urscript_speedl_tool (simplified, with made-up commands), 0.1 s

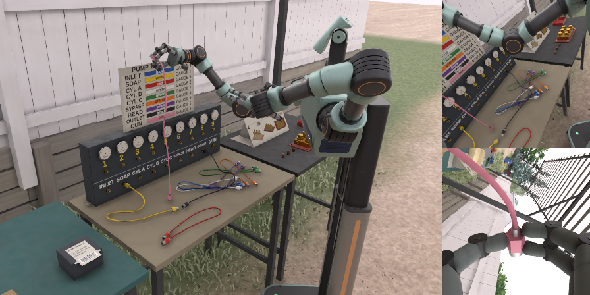R -266 313 1539, -70 -6 -71, 39 -86 -32, 13, tips 0 -16 129, 12 14 130, -12 13 130. L 135 429 1305, -1 34 94, 91 40 -13, 126, tips 0 102 126, 12 -103 129, -12 -103 129. Base. Camera 981, 1 42 91, 100 -3 0

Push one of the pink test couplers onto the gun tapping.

right: speedl(in_tool([0.028, -0.084, -0.051, 0.16, -0.01, 0.01]), a=5)
right: rq_move(255)
right: set_thumb([0.000, 0.000, 0.000])
right: set_index([0.000, 0.000, 0.000])
right: set_middle([0.000, 0.000, 0.000])
left: speedl(in_tool([0.000, 0.000, 0.000, 0.00, 0.00, 0.00]), a=5)
left: rq_move(0)
left: set_thumb([0.000, 0.000, 0.000])
left: set_index([0.000, 0.000, 0.000])
left: set_middle([0.000, 0.000, 0.000])
set_base([0.000, 0.000, 0.00])
